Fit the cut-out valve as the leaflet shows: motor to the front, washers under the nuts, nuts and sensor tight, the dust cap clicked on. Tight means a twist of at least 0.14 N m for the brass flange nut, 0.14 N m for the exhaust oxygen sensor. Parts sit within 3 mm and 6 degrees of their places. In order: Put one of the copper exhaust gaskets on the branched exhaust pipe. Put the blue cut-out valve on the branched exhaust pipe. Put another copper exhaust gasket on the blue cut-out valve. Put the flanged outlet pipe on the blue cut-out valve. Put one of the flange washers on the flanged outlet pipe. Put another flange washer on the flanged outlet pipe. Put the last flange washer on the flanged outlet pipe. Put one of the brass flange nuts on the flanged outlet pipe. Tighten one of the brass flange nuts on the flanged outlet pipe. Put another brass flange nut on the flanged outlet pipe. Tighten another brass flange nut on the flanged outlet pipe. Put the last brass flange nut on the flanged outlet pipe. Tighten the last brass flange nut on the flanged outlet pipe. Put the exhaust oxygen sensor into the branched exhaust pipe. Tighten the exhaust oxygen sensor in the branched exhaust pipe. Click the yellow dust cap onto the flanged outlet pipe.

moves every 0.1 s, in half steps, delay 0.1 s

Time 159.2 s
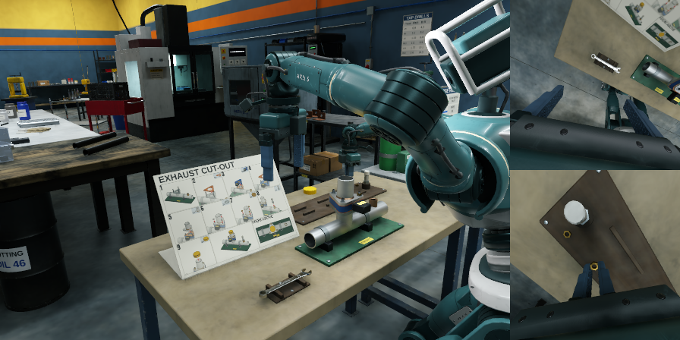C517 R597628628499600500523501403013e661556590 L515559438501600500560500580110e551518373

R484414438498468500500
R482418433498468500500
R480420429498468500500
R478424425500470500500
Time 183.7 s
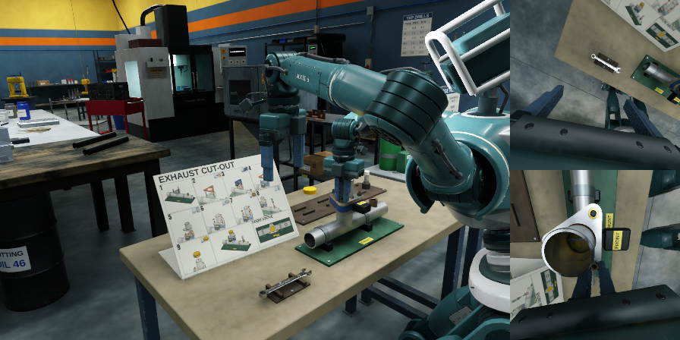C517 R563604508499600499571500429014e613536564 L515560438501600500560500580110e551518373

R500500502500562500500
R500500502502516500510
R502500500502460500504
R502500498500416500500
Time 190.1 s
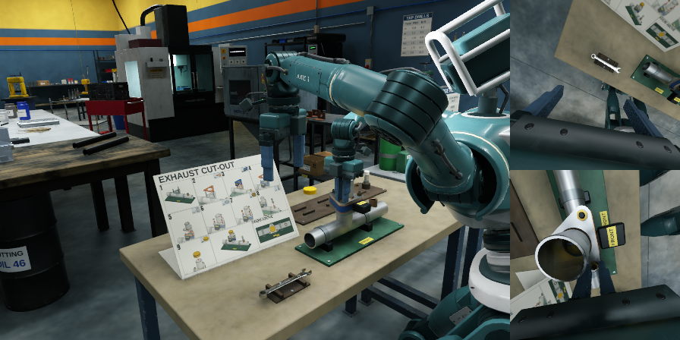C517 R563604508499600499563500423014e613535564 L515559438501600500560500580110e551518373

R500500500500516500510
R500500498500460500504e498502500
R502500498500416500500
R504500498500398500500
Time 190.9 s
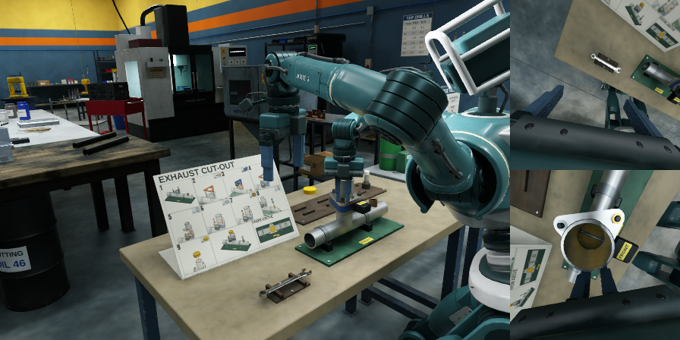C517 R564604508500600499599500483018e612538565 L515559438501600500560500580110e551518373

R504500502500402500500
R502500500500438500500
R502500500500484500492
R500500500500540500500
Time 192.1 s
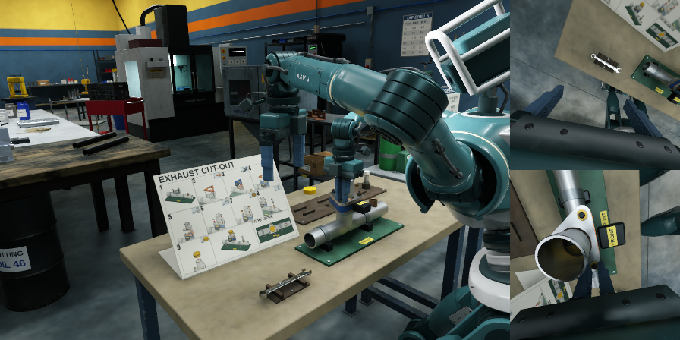C517 R563604508499600499556499417013e613535564 L515559438501600500560500580110e551518373

R500500500502516500505
R502500500502460500500
R502500498500416500500
R502500498500396500500
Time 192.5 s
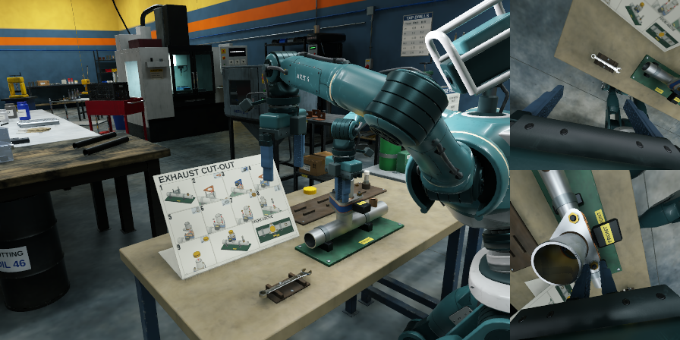C517 R563604508499600500558500418018e613534564 L515559438501600500560500580110e551518373

R502500498500394500500
R504500498500394500500e500514506
R504500498500394502500
R504500500500394500500
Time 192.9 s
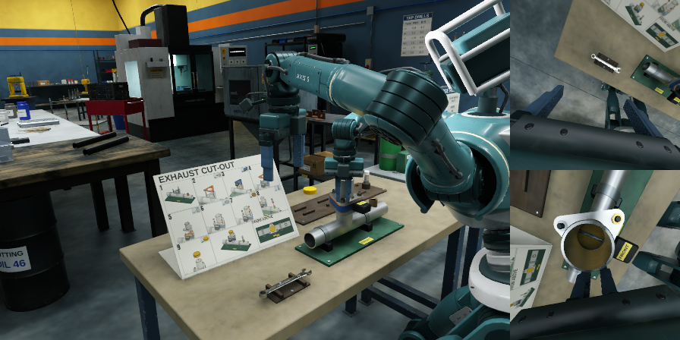C517 R564604508499600499599501483018e612538565 L515559438501600500560500580110e551518373

R504500502500402500500
R502500502500438500500
R502502500500476500500
hold
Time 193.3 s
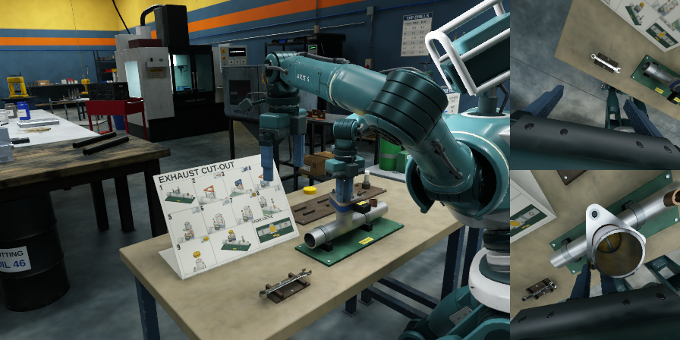C517 R564604508500600499592501539018e613542566 L515559438501600500560500580110e551518373

hold
R498500500500544500493
R496498498500588500500e500478492
R496498500500606498500
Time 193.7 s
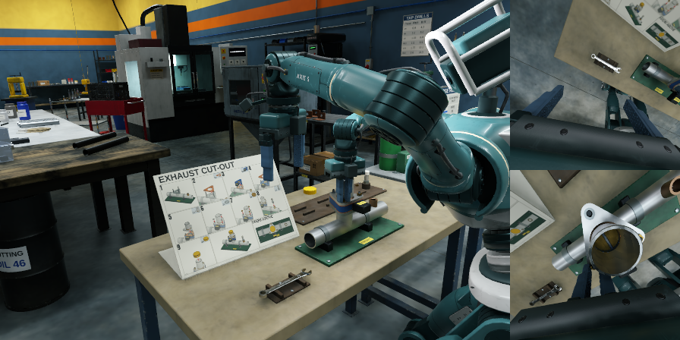C517 R564604508499600499598501520014e613541566 L515559438501600500560500580110e551518373

R496498500500606500500
R496498502500606500500
R498498502500606500500
R498498502500606498500
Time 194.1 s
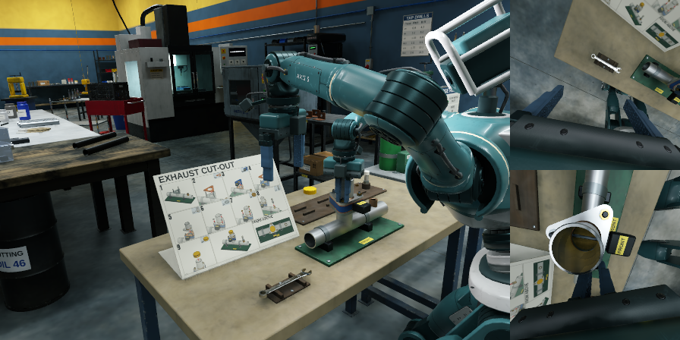C517 R563604508499600499583500444014e613537565 L515559438501600500560500580110e551518373

R498498504500600498500e504474492
R500498502500564500500
R500498500502516500510
R502498498502460500504
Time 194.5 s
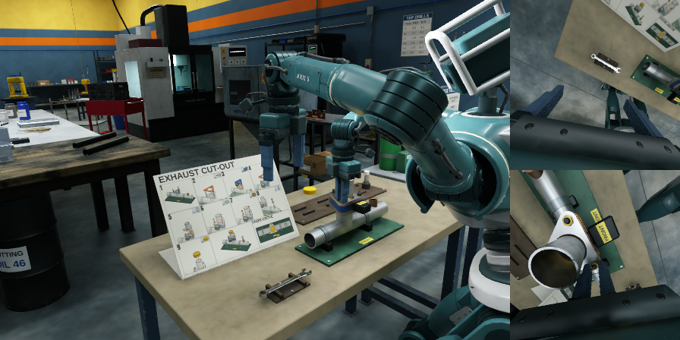C517 R563604508499600499540500408014e613533563 L515559438501600500560500580110e551518373

R502498498500416500500
R504502498500396500500
R502502498500394500500
R504500498500394500500
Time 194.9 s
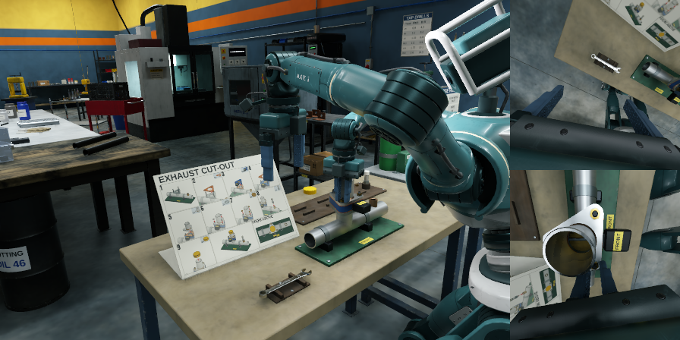C517 R563604508499600500585500447018e613536564 L515559438501600500560500580110e551518373

R504500500500394502500
R504502502500394500500
R502500502500402500500e500510504
R502500500500438500500
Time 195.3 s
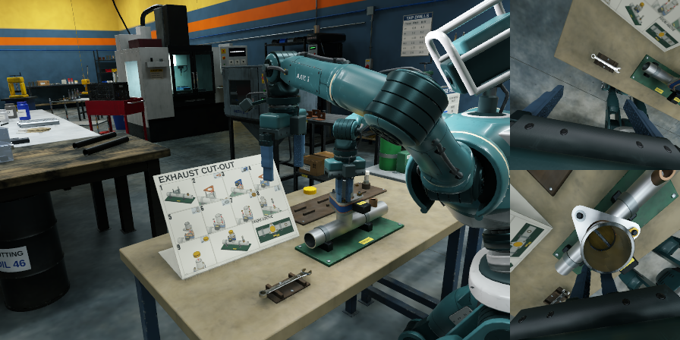C517 R564604508499600499598501522018e612541566 L515559438501600500560500580110e551518373

R502500500500484500493
R500500500500540500500
R498500500500584500500
R496500500500602498500
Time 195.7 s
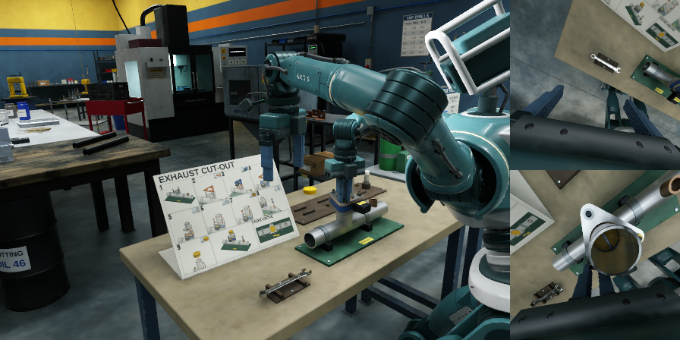C517 R564604508499600499596501528013e613541566 L515559438501600500560500580110e551518373

R496500500500606498500e500480492
R496500500500606500500
R496500502500606500500
R498500502500606500500
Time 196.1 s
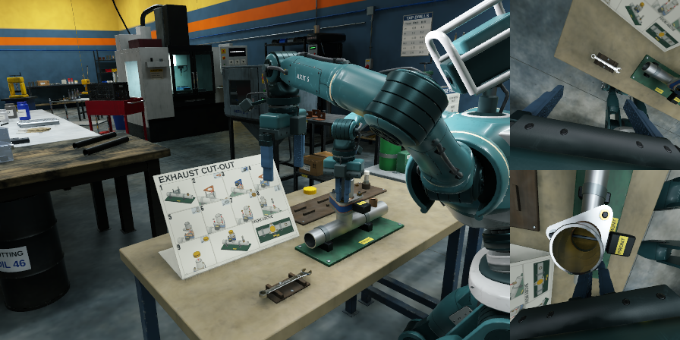C517 R563604508500600499583500444013e613537565 L515559438501600500560500580110e551518373

R498500502500598500500
R498500502500562500500
R500500500500524500500
hold
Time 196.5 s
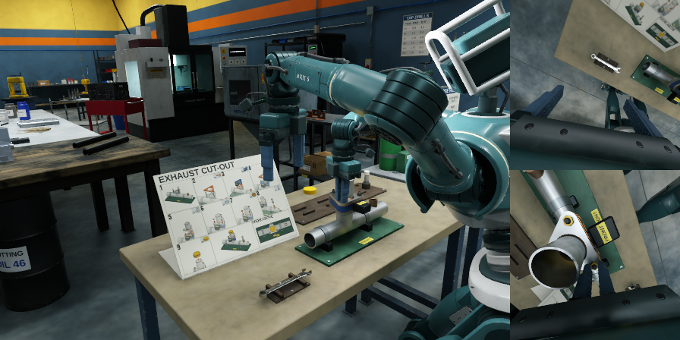C517 R563604509499600499540500408013e613534564 L515559438501600500560500580110e551518373

hold
R500500498500460500505e500500500
R502500498500422500500
R502500498500406500500
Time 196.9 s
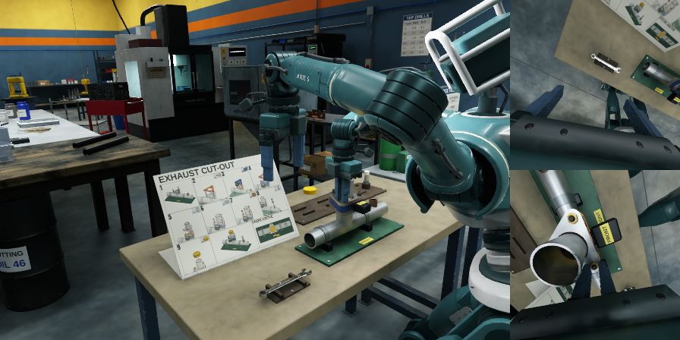C517 R563604508499600499556500417018e613534564 L515559438501600500560500580110e551518373

R502500498500406500500
R504500498500406500500
R504500500500412502500
R502500500500444502500
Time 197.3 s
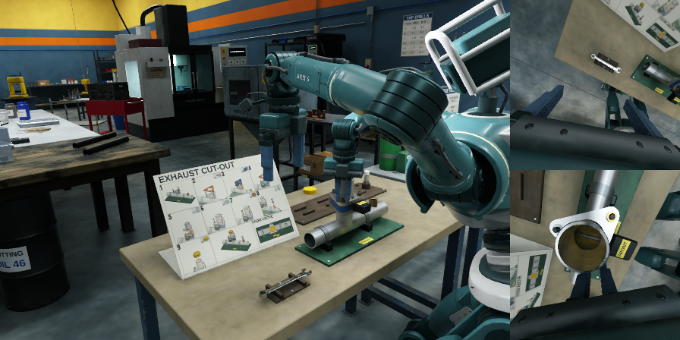C517 R564604508500600499596500472018e612538565 L515559438501600500560500580110e551518373

R500500500500482500489
R498500500500514500500
R498500500500534500500
R498500500500540500500
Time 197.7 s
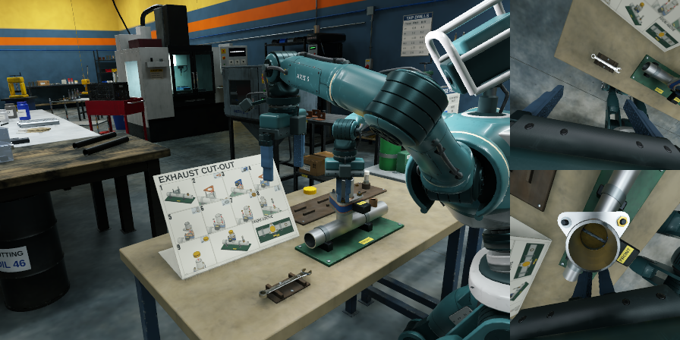C517 R564604508499600499599501484013e612539565 L515559438501600500560500580110e551518373

R498500500500540500500e500486494
R498500500500540498500
R498500500500542498500
R500500500500540500500
